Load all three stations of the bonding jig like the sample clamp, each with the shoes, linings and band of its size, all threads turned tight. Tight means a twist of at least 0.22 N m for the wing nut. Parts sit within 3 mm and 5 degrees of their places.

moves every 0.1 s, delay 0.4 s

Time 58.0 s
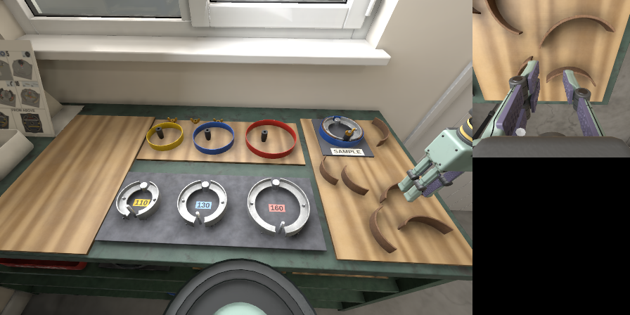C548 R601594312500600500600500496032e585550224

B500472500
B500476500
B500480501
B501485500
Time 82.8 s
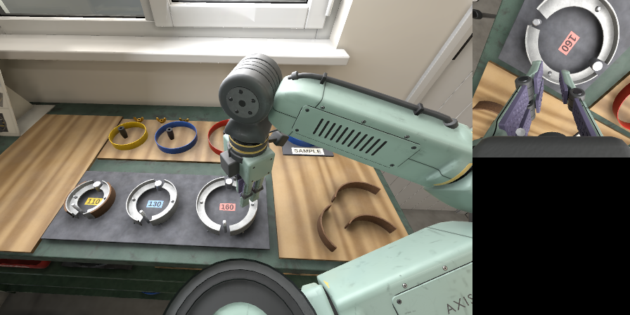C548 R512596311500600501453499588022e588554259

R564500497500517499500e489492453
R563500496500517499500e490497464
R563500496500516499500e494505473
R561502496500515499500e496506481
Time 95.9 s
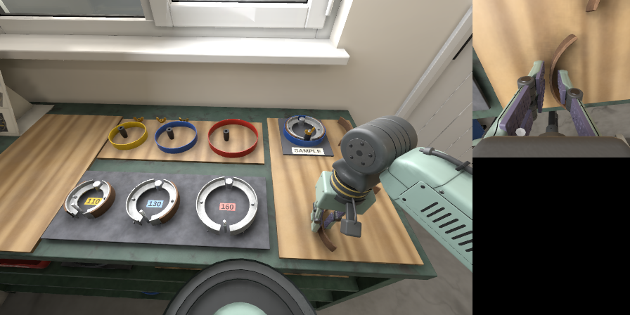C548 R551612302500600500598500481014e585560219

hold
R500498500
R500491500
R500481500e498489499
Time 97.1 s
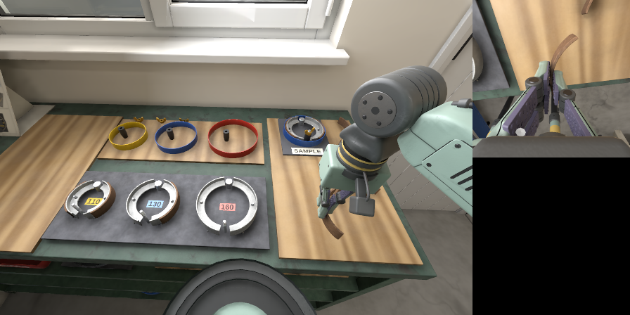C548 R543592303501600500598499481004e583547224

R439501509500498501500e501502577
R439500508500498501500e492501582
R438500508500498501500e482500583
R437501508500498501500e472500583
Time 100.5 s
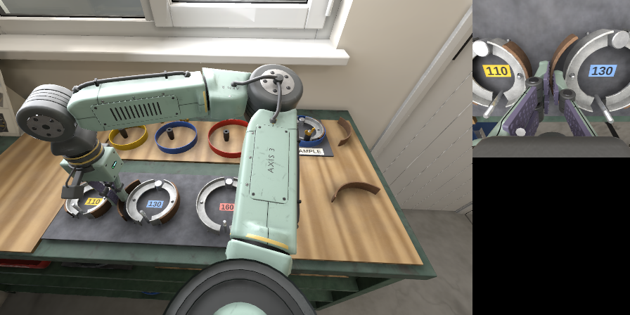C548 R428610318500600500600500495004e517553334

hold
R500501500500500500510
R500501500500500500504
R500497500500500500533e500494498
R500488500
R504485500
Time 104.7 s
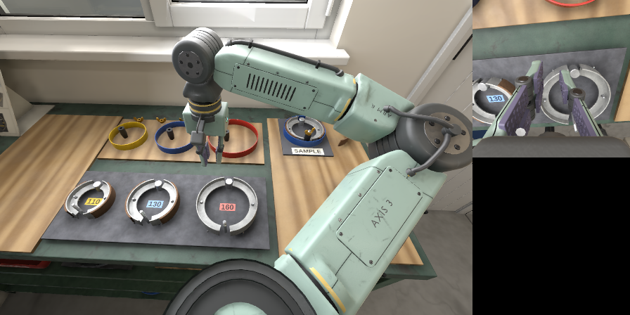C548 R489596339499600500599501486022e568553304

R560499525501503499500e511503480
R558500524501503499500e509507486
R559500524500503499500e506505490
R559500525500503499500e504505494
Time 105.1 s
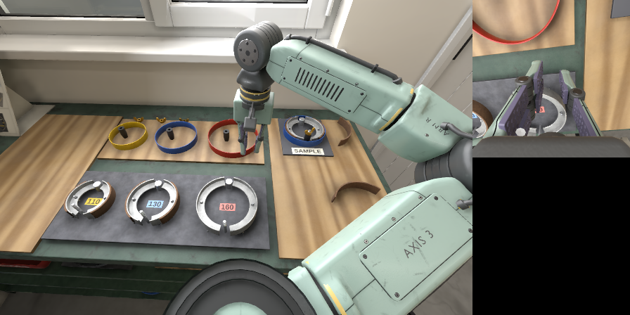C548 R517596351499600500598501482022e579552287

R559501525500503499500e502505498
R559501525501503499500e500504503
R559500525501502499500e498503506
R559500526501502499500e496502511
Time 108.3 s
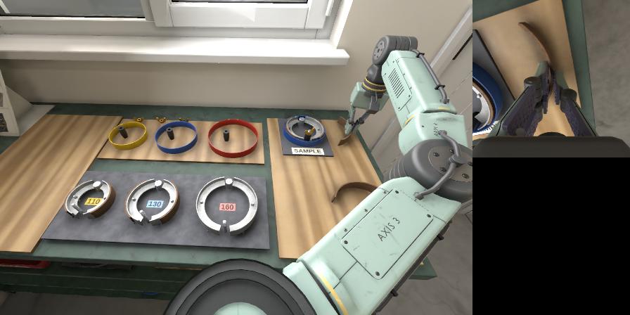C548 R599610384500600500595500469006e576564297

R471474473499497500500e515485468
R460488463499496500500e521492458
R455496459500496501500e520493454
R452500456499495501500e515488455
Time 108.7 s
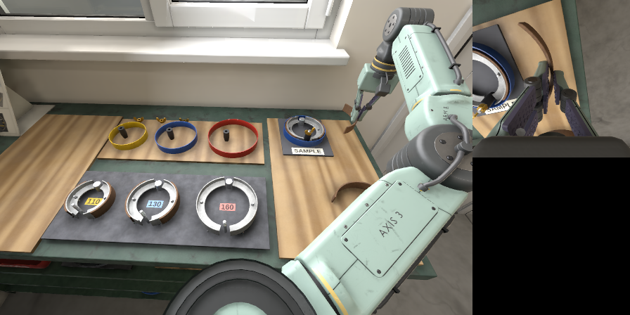C548 R597595382500600501595500469006e574558298

R451501455499495502500e511489460
R450501455499495502500e509495464
R452501456499496502500e507499470
R452501457499495501500e505498473
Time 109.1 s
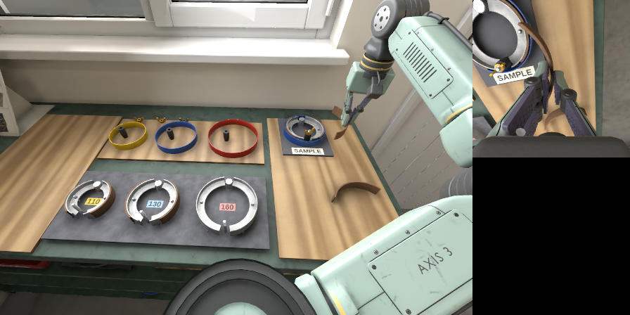C548 R580590367502600501597499475006e582553282

R452501457499495501500e503497477
R451501456499495501500e502497479
R451501456499496501500e501496482
R451501456499496501500e500495485
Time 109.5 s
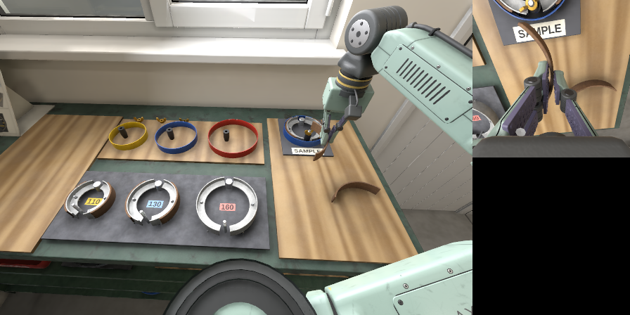C548 R559590348501600501598499482006e586550266

R453501458499495502500e498494490
R456506461499496502500
R462513467499497501500
R475523479499498501500e505514506
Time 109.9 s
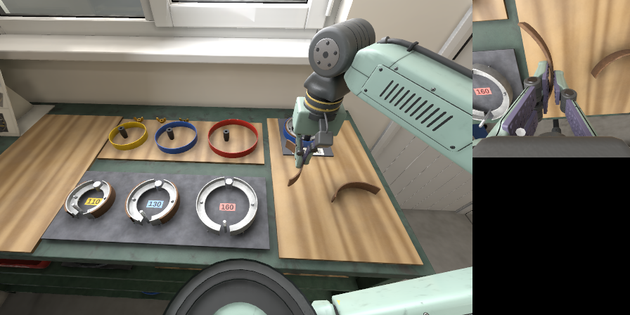C548 R536591328502600501599499489006e586547255

R487531490
R494533498
R497528500
R498517500
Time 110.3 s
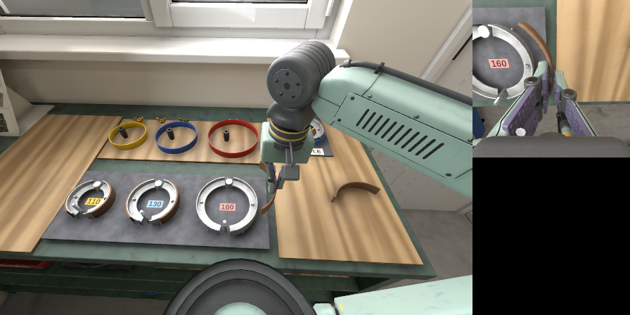C548 R522594315501600501600499494006e586545253

hold
hold
hold
R500500500500499500500
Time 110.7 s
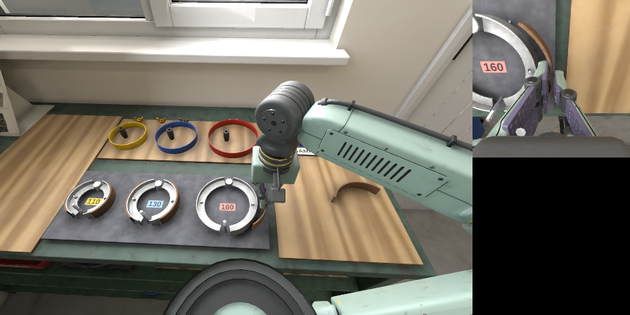C548 R519608314500600500600500494006e588553256

R501502500
R501504499500499500500
R500505499
R500505500
R500505501
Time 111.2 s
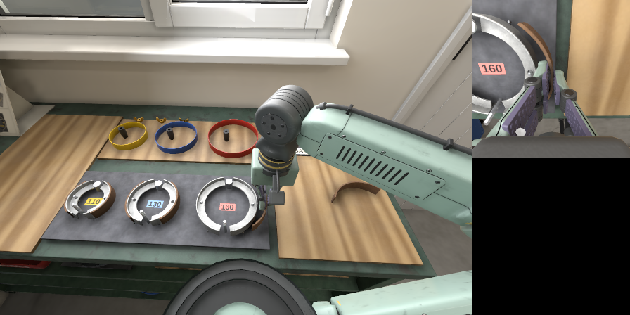C548 R519608314500600500600500495006e588554256

R500504500
R500503500
R500501500
hold
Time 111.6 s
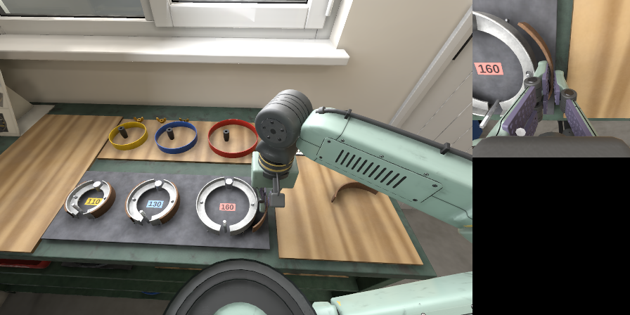C548 R519610314500600500600500496006e589554256

hold
R500501500500500500510
R500501500500500500506
hold
hold
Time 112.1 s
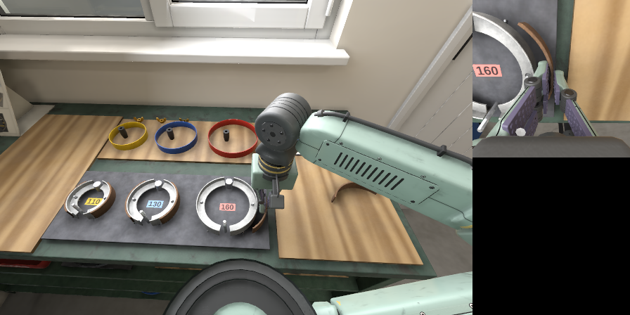C548 R519611314500600500600500496006e589555256

hold
hold
R500495500500500500529
R500487500
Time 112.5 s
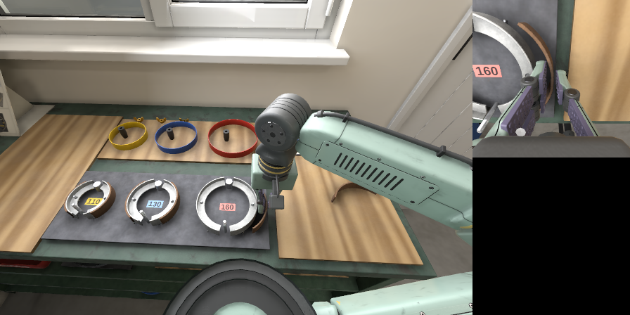C548 R519611314500600500600500496012e589555256

R496485500e497490502
R488490501e496488509
R485496501500499501522
R489499500
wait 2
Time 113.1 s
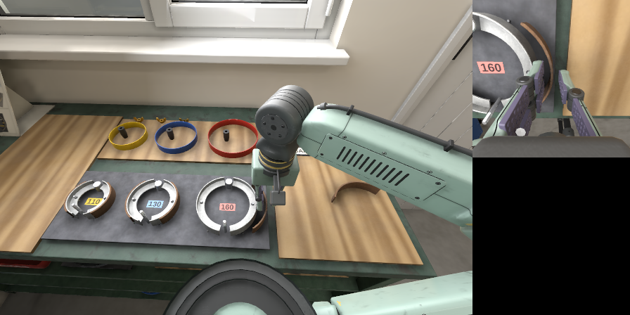C548 R519607314501600500600499495023e588553256

R500504500
R499512500
R496513500
R491507501
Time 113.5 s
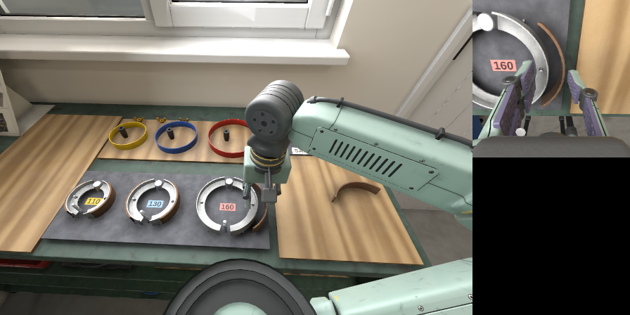C548 R515606314500600500600500496045e587551259

R488501501
R487500500
R490500500
hold
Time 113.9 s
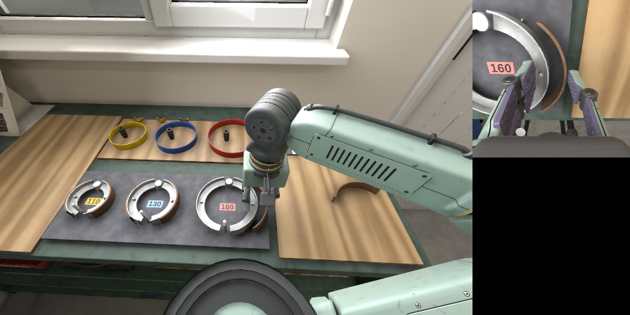C548 R514610314500600500600500496045e587552262

R500497500
R503492500
R503489500
R502487500
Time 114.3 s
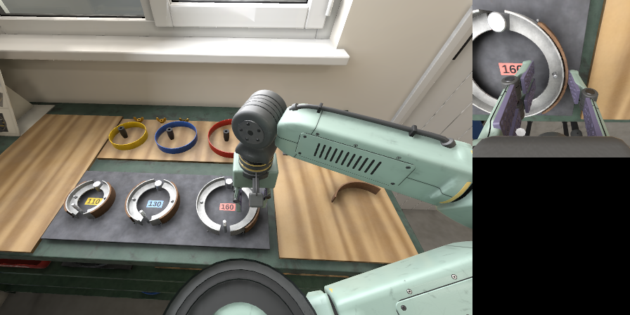C548 R510610314500600500600500496045e586551265

R501489500e498493497
R500495500
hold
hold
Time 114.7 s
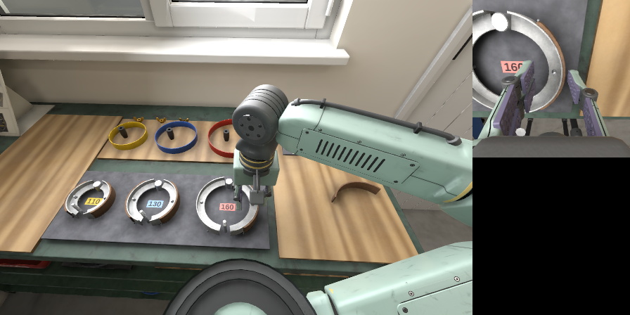C548 R510607314500600500600500496045e586550265

hold
R504489501500502500500
R510478503500506500477
R525478506500515500500
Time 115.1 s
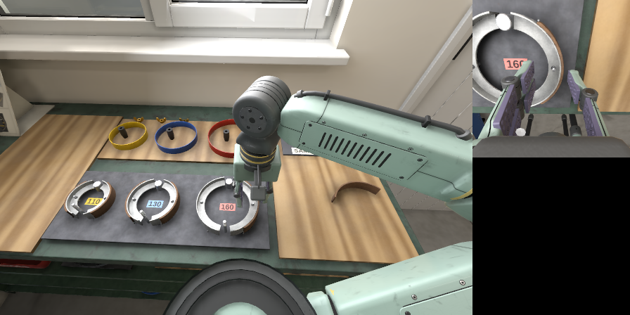C548 R510604314500600500600500496045e586548264

R540486509499523500500
R550493512499529500500e502497464
R555498513500532499500e500496465
R558500514500534499500e499497470
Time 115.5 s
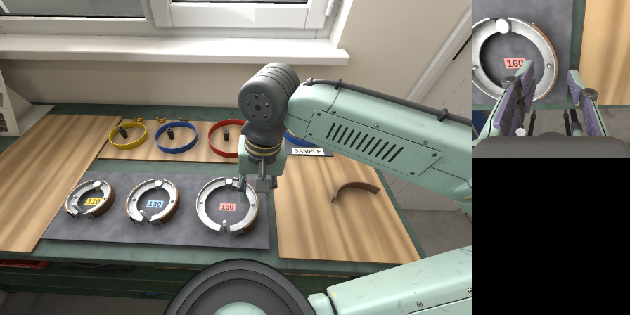C548 R513598315499600500599501490043e586547262

R557500514500533499500e498497477
R557500514500533499500e497495482
R557500514500534499500e497494488
R558500514500534499500e498495493
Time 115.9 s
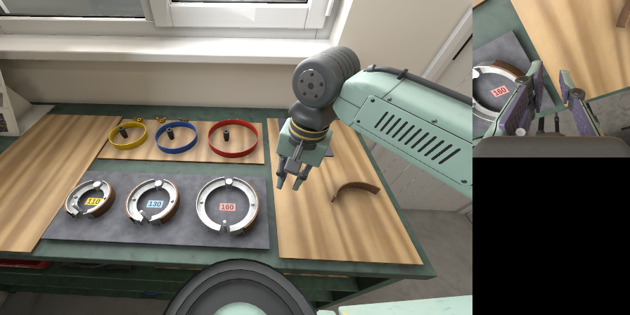C548 R538596321499600500583501444022e586546245

R555502513500532499500e498495497
R545510511501526499500
R532518508501519499500
R518523505500510499500
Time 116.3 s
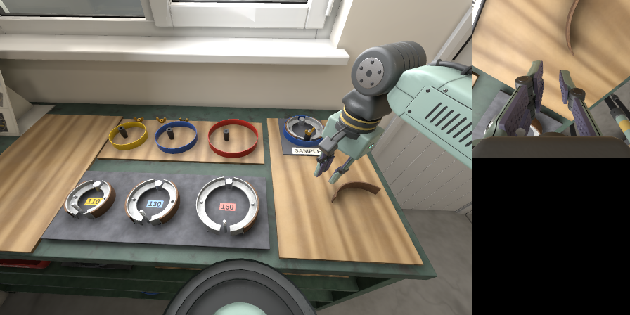C548 R562596326499600499546500411022e585545240

R507523503500504499500
R501515502
hold
R499500500
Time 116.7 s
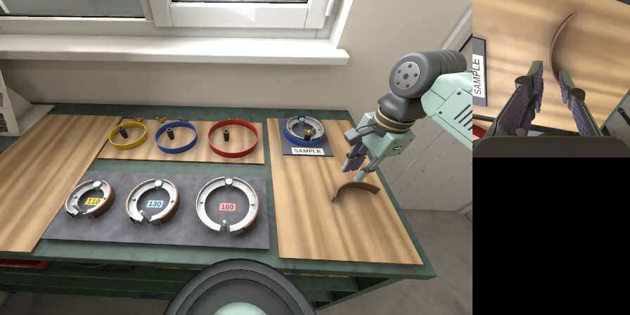C548 R577602329499600499519500402022e586547240

hold
R500501500
R502506500
R504512500
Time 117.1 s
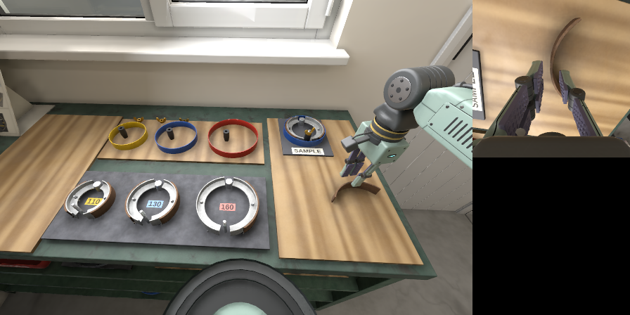C548 R577606330500600500518500402022e587548240

R503514500
R501513500500500500478e501503500
R500508500
hold
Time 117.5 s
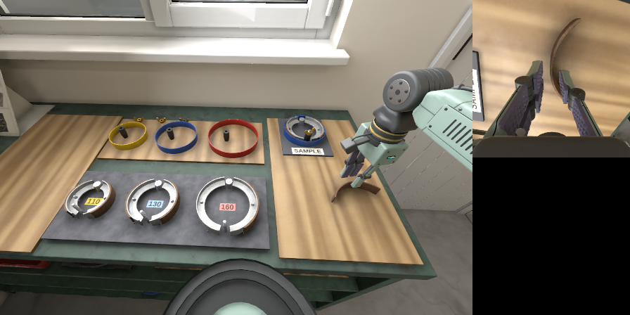C548 R578608330500600500518500402022e587549240

hold
hold
hold
hold
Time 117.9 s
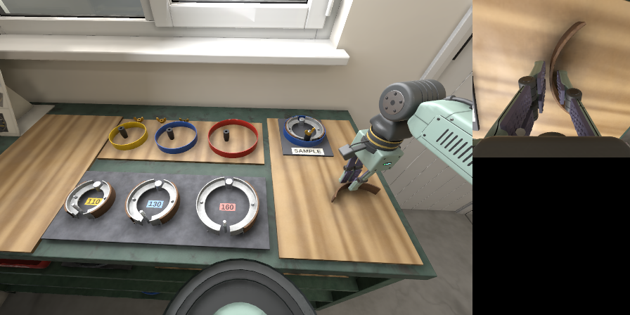C548 R578612330500600500518500402012e588551240

hold
R500498500
R500489500
R500478500
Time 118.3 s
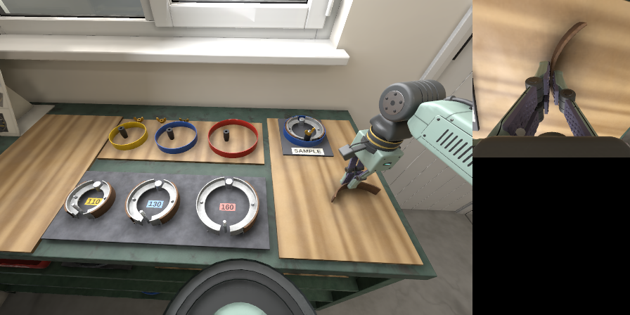C548 R578612330500600500518500402004e588551240

R497462500500499500500e494482500
R492452499500497500500e492478501
R475458496500491500500e492480501
R458474494500485500500e495487502
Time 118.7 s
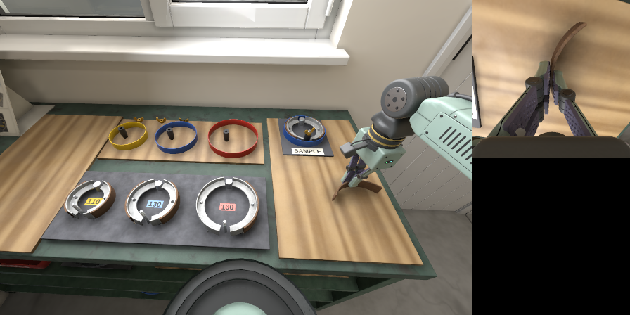C548 R578608330500600500518500402004e587549240

R444489493499480500500e497492505
R437497492499477500500e499496510
R435501491500476500500e500498515
R433501491500476501500e504507525
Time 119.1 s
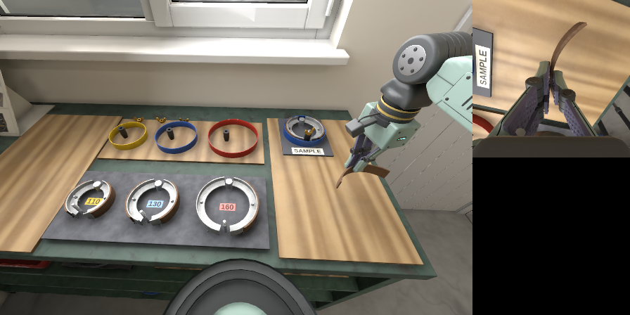C548 R569591328500600501530501404004e584541240

R433501491499476501500e506513535
R433501492499476501500
R434500492499477501500
R434500491500477501500
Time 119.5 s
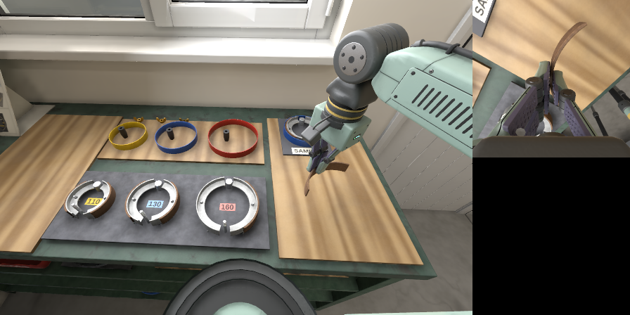C548 R542591325501600501559500420004e584541246

R434501491500477501500e487500556
R434501491500477501500e482503563
R435501492499476501500e474503566
R434501492499476501500e466506570
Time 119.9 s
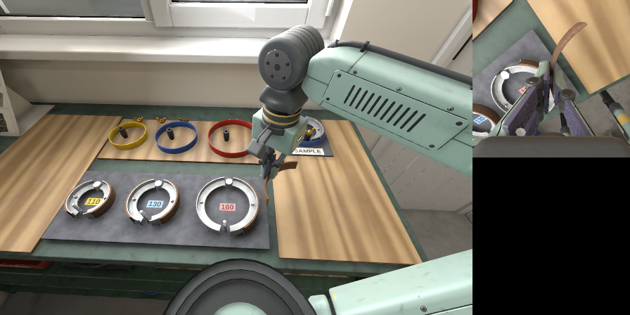C548 R514591321501600500583499445004e582540265

R440505492500479501500e463504561
R449511493500482501500e464500547
R468522495500488501500e478503528
R486531498e492510515
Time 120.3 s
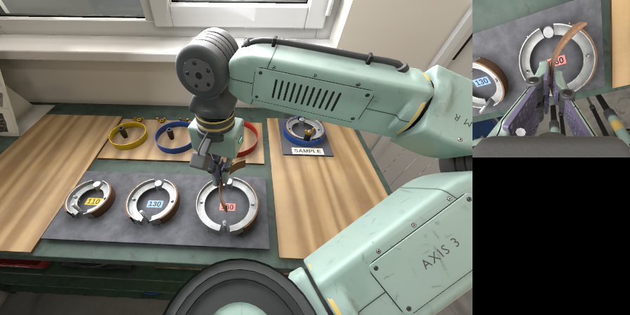C548 R490590318501600500596499472004e575540285

R497534500500498502500e501514507
R500530500500499501500
R501518500
hold
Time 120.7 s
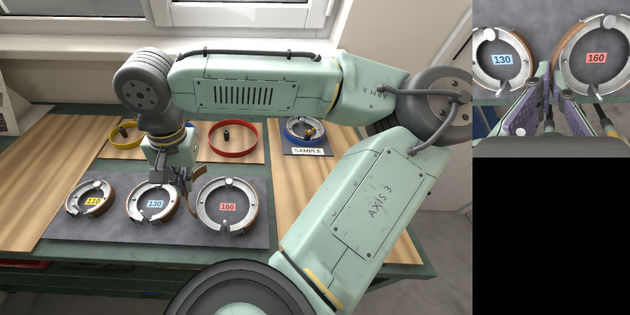C548 R472599316501600500600499494004e561542307

hold
hold
hold
R500502499
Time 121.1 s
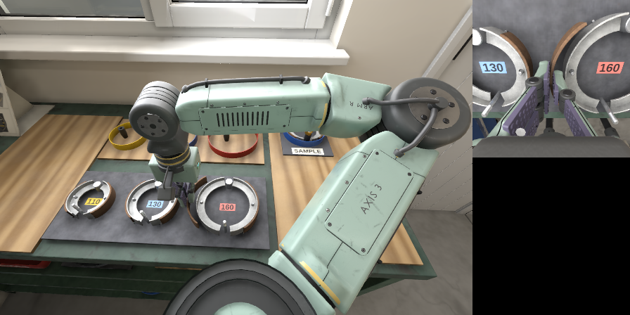C548 R472608316500600500600500495004e562546308

R500505499
R500506500500499500500
R500506500
R500506500
R500505500
R500503500
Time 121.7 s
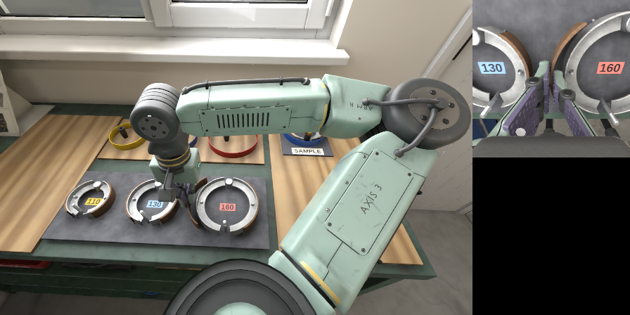C548 R472609316500600500600500495004e562546308

hold
hold
R500500500
hold
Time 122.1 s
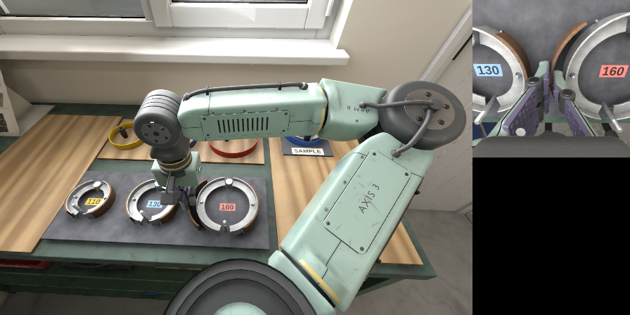C548 R472611316500600500600500496004e562547309

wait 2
R500500500500500500510
R500500500500500500504
R500497500500500500534
R500490500
R504486500
R511489500
R515495500500500499524
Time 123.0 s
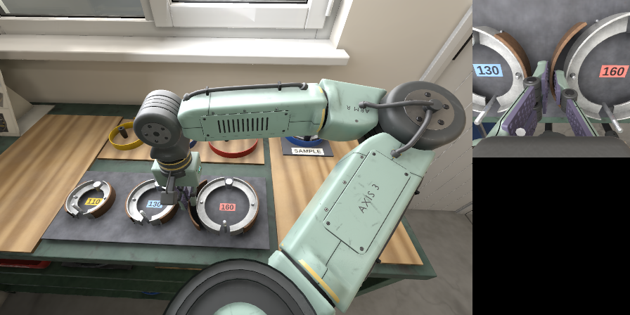C548 R472611316500600500600500496010e562547309

R511498500
R503500500
hold
R500503500
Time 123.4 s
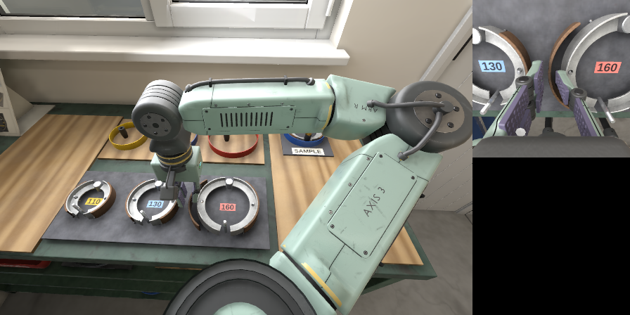C548 R474606316500600500600500496030e565547305

R501509500
R503513500
R507509500
R510503499
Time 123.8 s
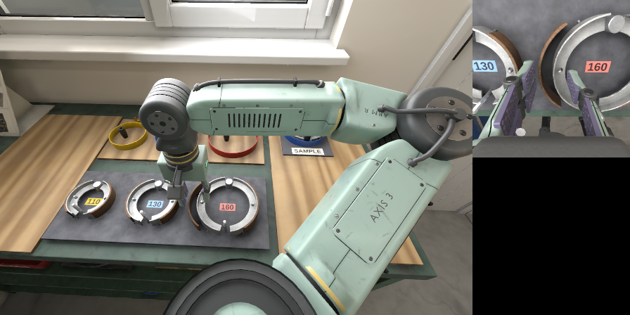C548 R476606316500600500600500496043e565547305

R511500499
R510500499
hold
R501498500
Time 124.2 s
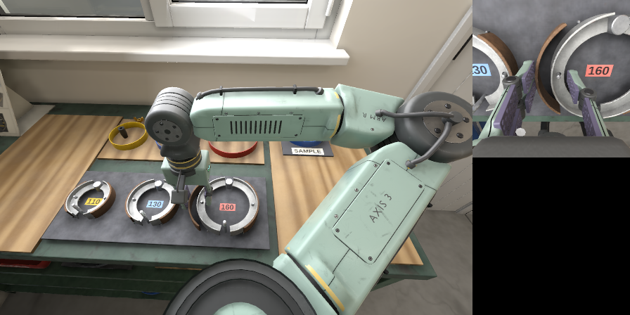C548 R478610316500600500600500495043e568550303

R498493500
R497489500
R497487501e497492500
R499489500e499493498
